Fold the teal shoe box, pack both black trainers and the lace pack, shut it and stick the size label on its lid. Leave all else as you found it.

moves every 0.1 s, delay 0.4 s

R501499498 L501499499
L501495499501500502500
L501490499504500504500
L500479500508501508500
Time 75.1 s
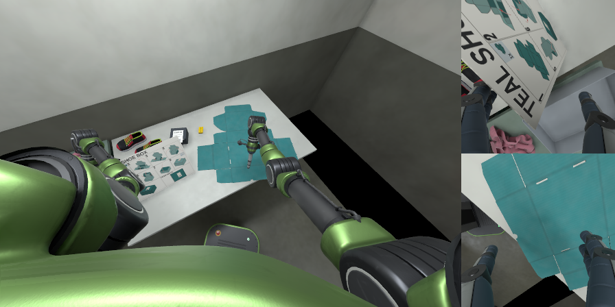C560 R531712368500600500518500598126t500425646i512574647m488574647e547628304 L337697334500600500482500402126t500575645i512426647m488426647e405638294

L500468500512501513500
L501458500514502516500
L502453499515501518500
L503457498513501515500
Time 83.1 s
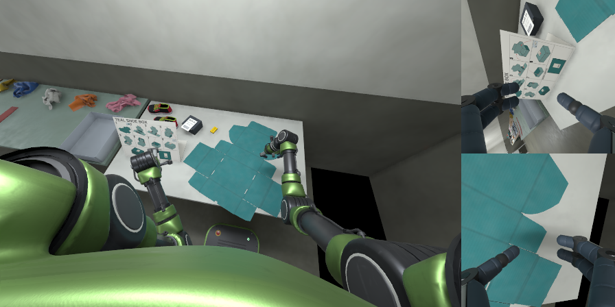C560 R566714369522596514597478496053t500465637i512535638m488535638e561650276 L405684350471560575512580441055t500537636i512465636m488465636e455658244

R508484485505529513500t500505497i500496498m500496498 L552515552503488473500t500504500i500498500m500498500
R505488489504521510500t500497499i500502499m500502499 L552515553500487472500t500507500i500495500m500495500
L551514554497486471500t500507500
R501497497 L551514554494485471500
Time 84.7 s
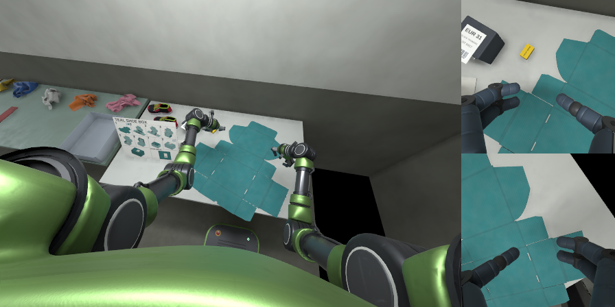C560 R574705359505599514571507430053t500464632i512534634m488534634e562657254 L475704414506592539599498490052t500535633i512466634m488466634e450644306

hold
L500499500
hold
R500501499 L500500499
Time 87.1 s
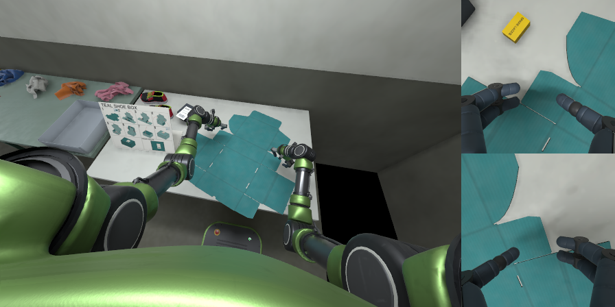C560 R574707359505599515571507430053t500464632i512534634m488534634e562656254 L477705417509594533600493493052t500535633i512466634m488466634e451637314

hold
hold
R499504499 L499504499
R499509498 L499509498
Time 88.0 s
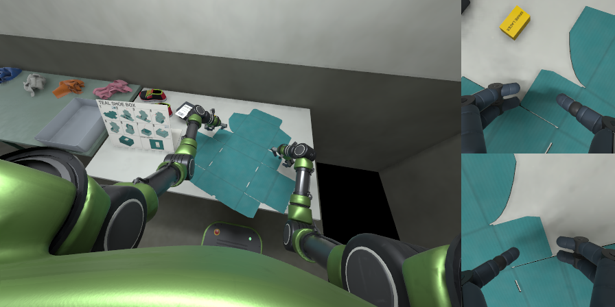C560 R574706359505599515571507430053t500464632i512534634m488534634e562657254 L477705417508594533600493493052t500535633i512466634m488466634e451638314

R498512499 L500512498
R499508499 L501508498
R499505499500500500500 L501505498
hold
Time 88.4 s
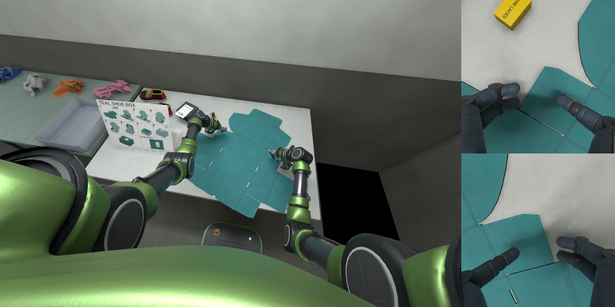C560 R573714358505599514571506430053t500464632i512534634m488534634e562657253 L476713416509594533600493493052t500535633i512466634m488466634e451637315

hold
hold
R499500500 L501500498m500499500
R498500501 L502500497
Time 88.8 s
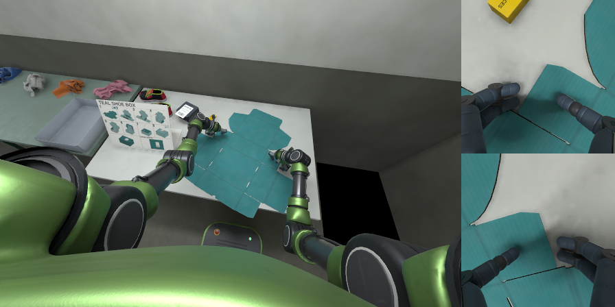C560 R573718358505599515570508429053t500464632i512534634m488534634e562657253 L476717416509594533600493493052t500535633i512466634m488466634e451636317

R496501502 L504500496
R494501502 L506500495
R494501503 L506500495
R495501503 L506500495
R498501505500499500500 L504500496
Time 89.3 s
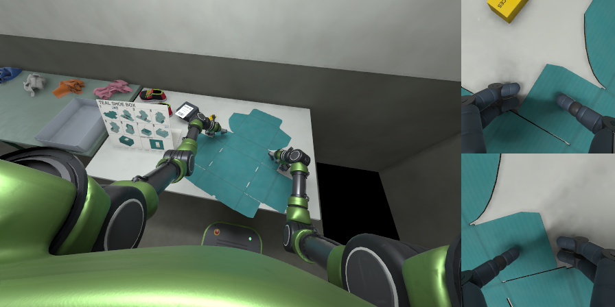C560 R572718358505599515570507429053t500464632i512534634m488535634e562657254 L477717416508594533600494493052t500535633i512466634m488465634e451636317

R500501507 L502500496499499499500m500501500
R504501511501497500500m500497501 L501501496498498499500m500503500
R507501515501496500500m500496501 L500501496497497499500m500504500
R509501517501496501500m500494501 L500501496496496500500m500505500
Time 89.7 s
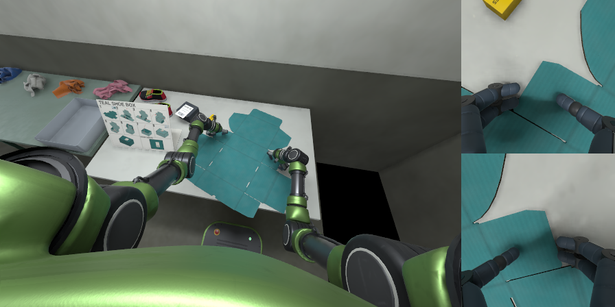C560 R571718360505599514570507429053t500464632i512534634m488536633e562657255 L479717415508594534600494493053t500535633i512466634m488464634e452637316

R509501519501496501500 L499501495496495500500m500506500
R509501518501496501500m500493501 L500501495496495500500m500507500
R509501519501495500500m500492501 L500501494496495499500m500508499
R509501518501495500500m500491501 L500501494496496499500
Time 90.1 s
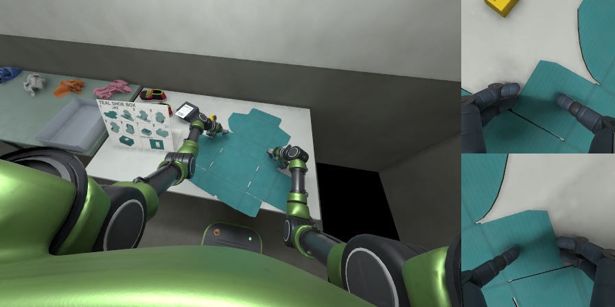C560 R572718363505599514572506431055t500464632i512534634m488538633e563656259 L479717414508594532600493495054t500535633i512466634m488462634e452637315

R508501518501495500500 L500501494496496499500m500509499
R507502518501496501500m500491500 L500501494496496499500
R507502519501496501500m500490500 L501501494496495499500m500510498
R507502518501496501500 L501501493496495499500
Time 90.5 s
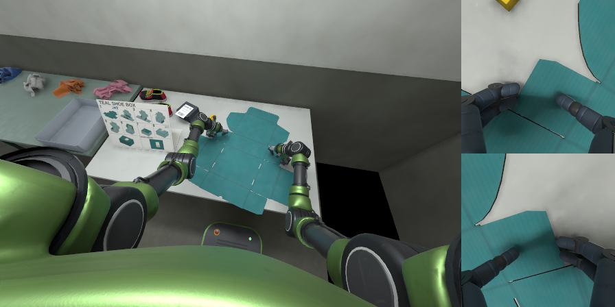C560 R575718369504599515576507435055t500464632i512534634m488538634e565654266 L478717413506596528600494500054t500535633i512466634m488462634e452638315

R507502518501495500500m500490499 L502502493496495500500m500511498
R506502518501495500500m500489499 L502501493496496500500
R505501518501495501500 L502501493496495499500m500512498
R505501518501496501500 L502501492496495499500m500512497
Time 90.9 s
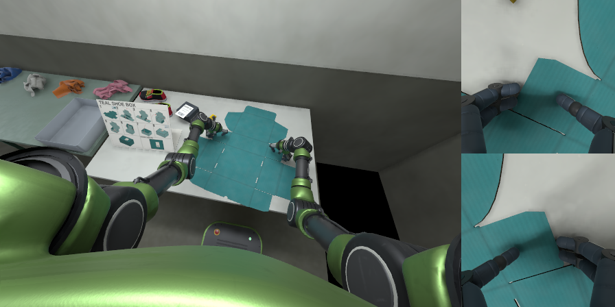C560 R578718375503599514579506439054t500464632i512534634m488537634e568651274 L478717412506597524600493504054t500535633i512466634m488462634e452638315

R505501517501496501500m500489499 L503501492496495499500
R504501517501496501500 L503501492496496499500m500513497
R503501515501496501500 L503501492497496499500
R502501513501497501500m500488499 L503501493497497499500m500513497
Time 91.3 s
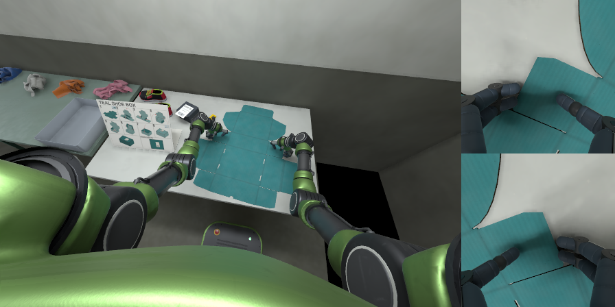C560 R580718381503599515583506444054t500464632i512534634m488536634e570646281 L478717410504598521599494509054t500535633i512466634m488463634e453638314

R501501509 L503501494498497499500m500514497
R500501505501499501500m500488498
Rm500487498
Lm500514496
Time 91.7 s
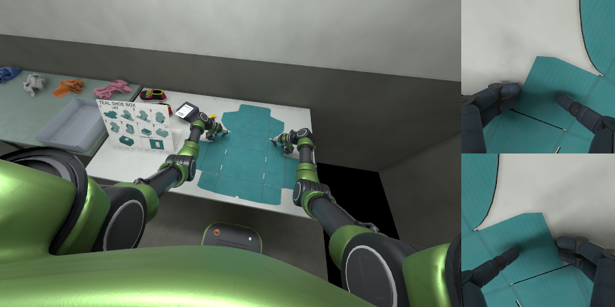C560 R582718387502599515585506448054t500464632i512534634m488536634e573641289 L478718408504599517599494514053t500535633i512466634m488463634e453639313

Lm500514496
Lm500515496
Rm500487497
hold
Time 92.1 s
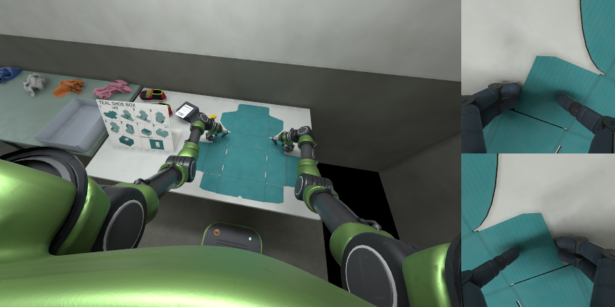C560 R583718389501599515586507450054t500464632i512534634m488536634e574638292 L478718407504599515598494516053t500535633i512466634m488464634e453640312

Rm500486497
R497499500 L503498499m500515496
R496497500 L503496499
R496494500 L503492499
R496490499m500486496 L503489498m500516496
R496487499m500485496 L504486498
R495486498 L504486497
R495485499m500484495 L505485497
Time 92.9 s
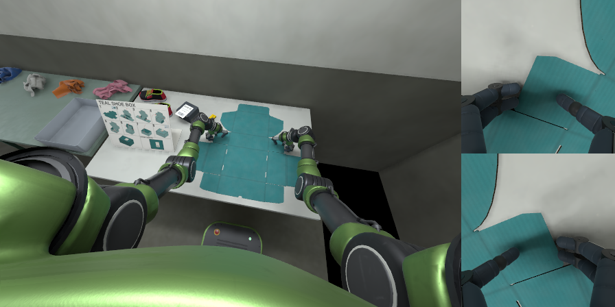C560 R583717389501599515586507450054t500464632i512534634m488536635e574638292 L478717407504599515598494516053t500535633i512466634m488464634e452640312

R494484500 L506485498
R492483501 L508483498
R491482501m500484495 L509482498
R489482501m500484495 L511481497
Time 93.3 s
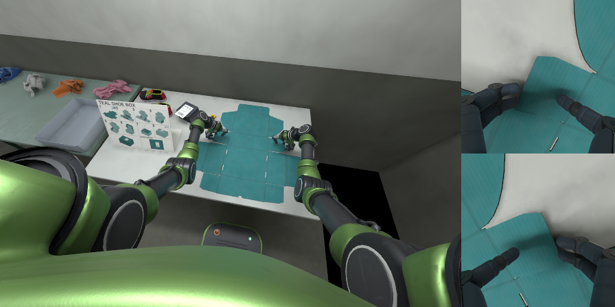C560 R583714389501599516587507450054t500464632i512534634m488536635e574639290 L478713407504599515598494516053t500535633i512466634m488465634e452641311

R487482501 L512481497
R486483501m500484495 L514482497
R485483502 L514484497m500515496
R486486502 L513486497
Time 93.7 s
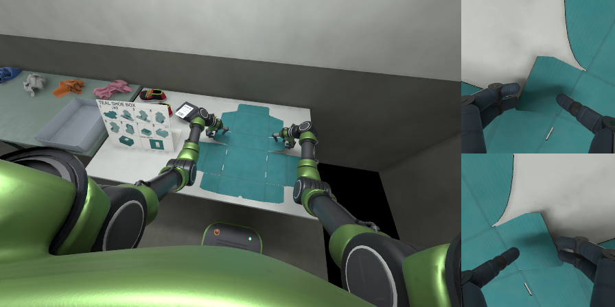C560 R581708389501599516587507450053t500464632i512534634m488535634e573640290 L479708407504599515598494516052t500535633i512466634m488465634e453642310

R489489501 L510489498500500498500
R499492500502501504500m500491499 L500491500501500496500m500509498
R509497498504501507500m500495501 L491495501501500492500m500505500
R519505496507501510500m500499502 L481504502502499488500m500501501
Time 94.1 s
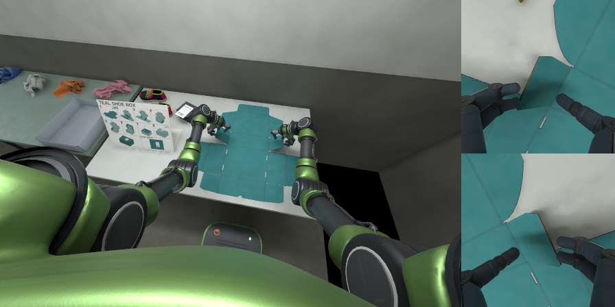C560 R578701390501599515586507450051t500464632i512534634m488531632e571641289 L483701406504599515598494516051t500535633i512466634m488469632e454642309

R524513494508500512500m500503502 L476512503502499486500m500497502
R521523494507500511500m500505502 L477523502503500487500m500495502
R515531495505500509500m500507502 L483530502502500490500m500493502
R508534497503500505500m500509502 L491534501501500494500m500492501
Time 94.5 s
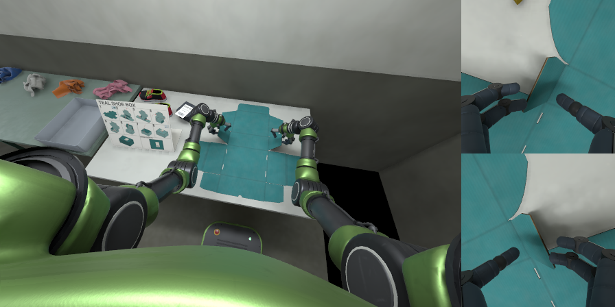C560 R578699390496598518586512450047t500464632i512534634m488522631e571642288 L483699406509598515598488516046t500535633i512466634m488478631e454643308

R503531499 L497531500m500493501
R496522500m500505500 L504523498
R489512500 L510513497501500500500m500497500
R483500501501500500500 L516501496
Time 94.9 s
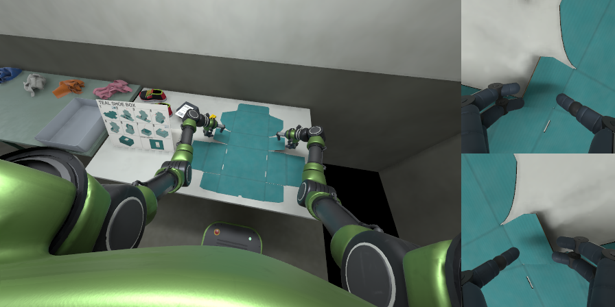C560 R584708389484596525583526451050t500464632i512534634m488528633e577641287 L476707407523596518595474516049t500535633i512466634m488472633e448642308

R479490502501500501500 L520491494501500499500m500499500
R477480503501500502500 L522481494501500498500
R476474503502500504500 L523474494501500496500
R473469504503500505500 L526470494501500494500
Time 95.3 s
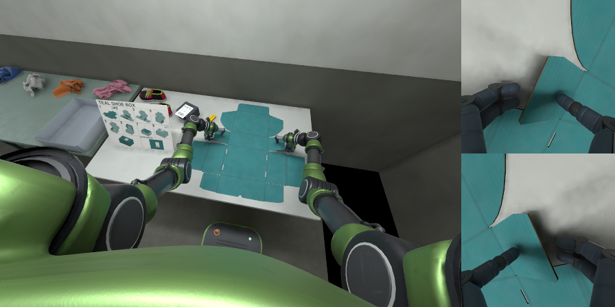C560 R583715389483595526583528452053t500464632i512534634m488534634e578640288 L478715407525595518595473516052t500535633i512466634m488466634e448641310

R469469504504500507500 L530468494501500492500
R463471505505500508500 L536471492501500491500
R459477506505500509500 L540476491502500490500
R455487506505500509500 L544486490502500490500m500502500
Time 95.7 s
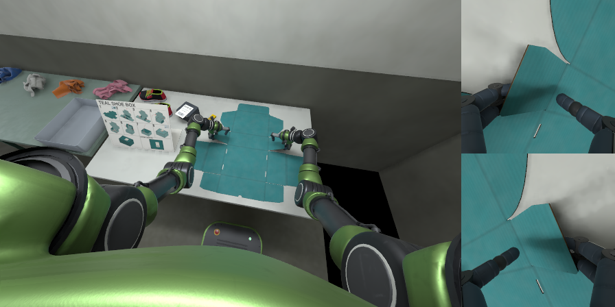C560 R575709390481594527582531452053t500464632i512534634m488535634e574642287 L485709405527594519594470516052t500535633i512466634m488465634e450643307

R454497507505500508500m500498500 L545497489501500491500
R458511506 L542509491501500494500
R465522505502500503500 L535520492500500496500
R476529503m500498500 L525529494m500503500
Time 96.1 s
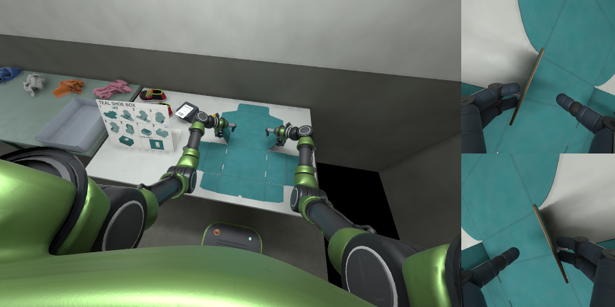C560 R562700393472591532579541454053t500464632i512534634m488536634e570645283 L498699403537591521590460515053t500535633i512466634m488464634e453645303

R486532501 L515532496m500502500
R494528500 L506529498
R498521500 L502522498
Rm500501501 L500512499m500499500
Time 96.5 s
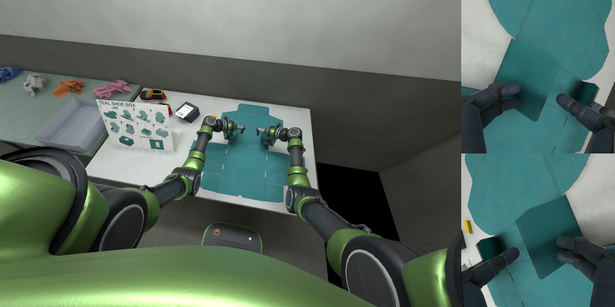C560 R548703395467588535576547456053t500464632i512534634m488534633e566645284 L512703401543588521587454515052t500535633i512466634m488466634e457646302

R501503499m500502501 L499504499501500500500m500498500
R503494498m500503502 L497494499m500497501
R506484498m500504502 L494485500m500496501
R513471497m500505502 L487472502m500496501
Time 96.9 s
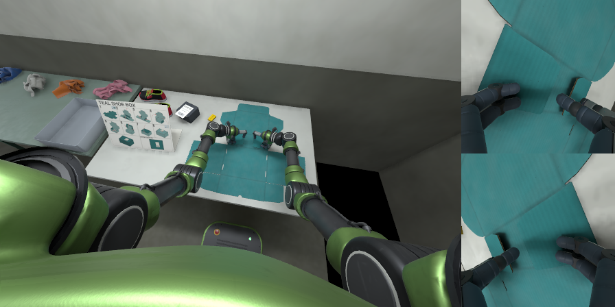C560 R546713396467587535576547456052t500464632i512534634m488532633e565643287 L515712400543588521587453515051t500535633i512466634m488468633e459644304

R520461495 L481462503
R528459492 L472459503m500497501
R533461488499500499500m500501500 L466460502500500501500m500499501
R537469480498500498500m500499499 L459468496499500503500m500501500
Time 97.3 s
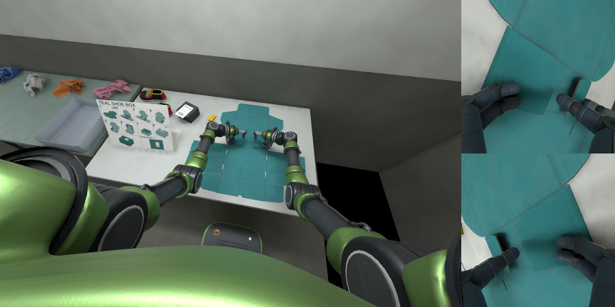C560 R547710395467587535576547456052t500464632i512534634m488533634e565644286 L514710400543587522587453515052t500535633i512466634m488467633e458645304

R538476471496500496500 L454476487498500505500
R537486458495499493500 L451486475497501508500
R533494448493499491500 L450493466497501510500
R526503441493499491500 L455501456496501511500
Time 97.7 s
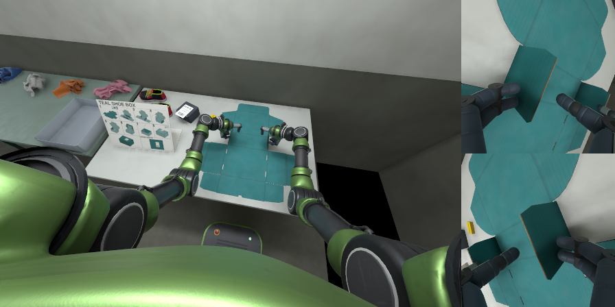C560 R557697393467588535576546455054t500464632i512534634m488536635e568646282 L504697401543588522587454515053t500535633i512466634m488464634e455647301

R518509438492499491500 L460508450496500511500
R510515437492500492500 L467515445496500511500
R505519436492500492500 L472519442495501511500
R501521435492499492500 L475521441495501511500
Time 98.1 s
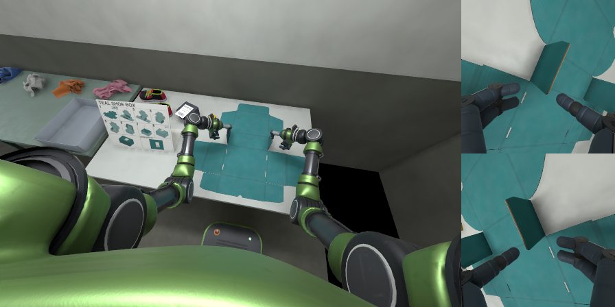C560 R569692378474592530580537453053t500464632i512534634m488535634e570650273 L487692393535592519591462515053t500535633i512466634m488465634e450650294

R500521435492499492500 L476521440495501510500
R501521435492499492500 L476522440495501510500
R501522436492500493500 L476522441495501510500
R500524440493499494500 L479524445496501509500
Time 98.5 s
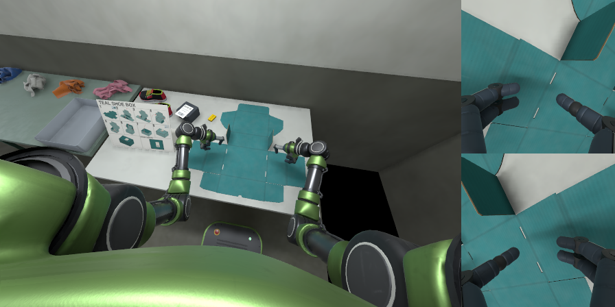C560 R574698357483596521583525451053t500464632i512534634m488535634e566656258 L476697374523596514595475517053t500535633i512466634m488465634e448656279

R499525447494499495500 L482525450497500507500
R498525458 L487526460
R496525470498500498500 L492525471499500502500
R496522482 L497521482
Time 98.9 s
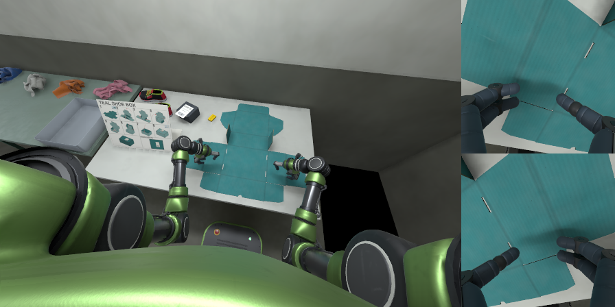C560 R574705335492599513585513450053t500464632i512534634m488535634e560659242 L467705354511599509598487517053t500535633i512466634m488465634e448659262

R497518490 L499517490
R498512496 L500512495
R499507498 L501508498
R500503500
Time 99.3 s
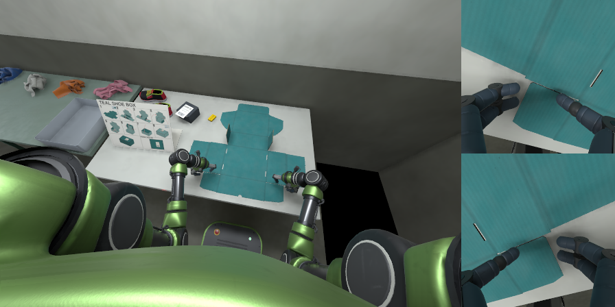C560 R574714321496600508586508450053t500464632i512534634m488535634e555659231 L463714341507600507598492517053t500535633i512466634m488465634e449658249

R500502499m500499500
hold
hold
R498501500m500500501 L501501500
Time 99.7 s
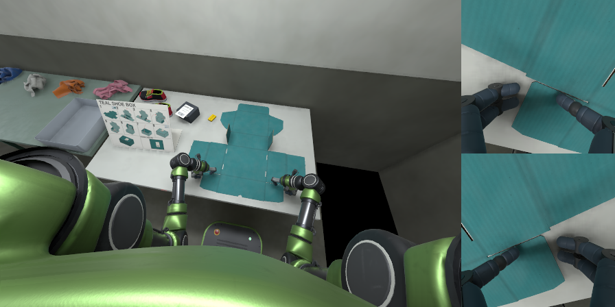C560 R573718320496600508586507450053t500464632i512534634m488535634e554658228 L463718340506600506598493517052t500535633i512466634m488465634e450658247

R497501501 L503501500
R494501502 L505501500
R493501503m500500502 L507500500500500500500
R492501503 L508500500
R493500502 L507499500m500501501
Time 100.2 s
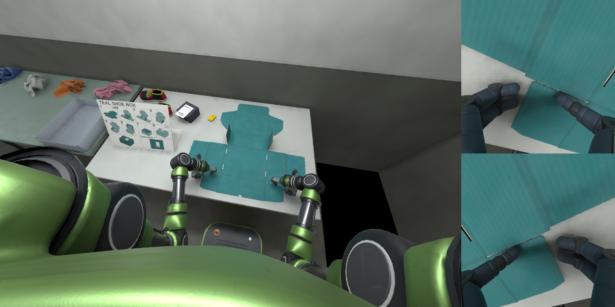C560 R573718320497600508586507450053t500464632i512534634m488534633e554658229 L463718340506600506598493517053t500535633i512466634m488465633e450658247

R495499501 L505497499
R496496501m500498501 L503495499
R497493500 L502492499m500504500
R497490500m500495500 L501489499m500505499
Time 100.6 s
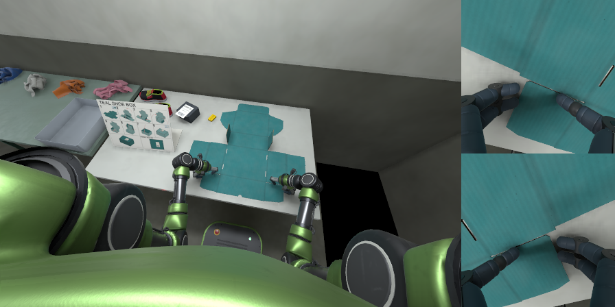C560 R571718321497600508586507450053t500464632i512534634m488535633e554658229 L465718340506600506598493517053t500535633i512466634m488465634e449658248

R498487499m500494499 L502486499
R497486499m500493499 L502485498m500507498
R496485500m500492498 L503485498
R495484500m500491498 L504484498m500508498
